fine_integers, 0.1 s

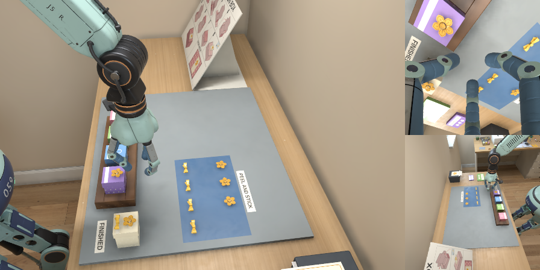R 419 -122 117, 1 0 -100, 100 6 1, 38, tips 0 -27 147, 23 13 147, -23 13 146. Base. Camera 443 -677 673, 15 74 -66, 98 -20 1
41932,-12159,11709,21541,22791,142,3778,0,-2699,14691,2321,1332,14695,-2332,1343,14641,0,0,0

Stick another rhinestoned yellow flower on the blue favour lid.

48028,-14061,10162,19747,24300,43,3799,0,-2681,14687,2265,1297,14652,-2371,1390,14713,10,2,0
